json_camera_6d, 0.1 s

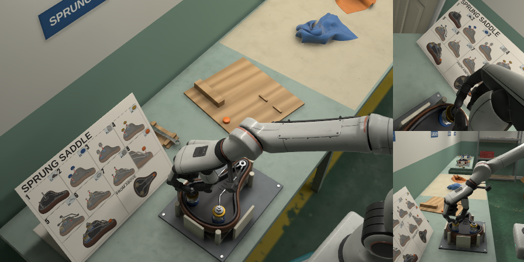R -13 166 1336, -3 63 78, -96 -23 15, 0, tips 19 52 154, 30 79 157, 9 63 106, -14 58 94, -30 56 85. Base. Camera 1256, -1 -63 -77
{"arm": {"position": [-0.013, 0.166, 1.336], "rotation": [-0.270, 0.744, -0.611, -0.962, -0.227, 0.150], "gripper": 0.000, "thumb": [0.019, 0.052, 0.154], "index": [0.030, 0.079, 0.157], "middle": [0.009, 0.063, 0.106], "ring": [-0.014, 0.058, 0.094], "little": [-0.030, 0.056, 0.085]}, "base": [0.000, 0.000, 0.000]}

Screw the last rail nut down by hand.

{"arm": {"position": [-0.012, 0.166, 1.336], "rotation": [-0.271, 0.744, -0.611, -0.962, -0.227, 0.150], "gripper": 0.000, "thumb": [0.026, 0.054, 0.153], "index": [0.026, 0.077, 0.156], "middle": [0.009, 0.063, 0.106], "ring": [-0.014, 0.058, 0.094], "little": [-0.030, 0.056, 0.085]}, "base": [0.000, 0.000, 0.000]}
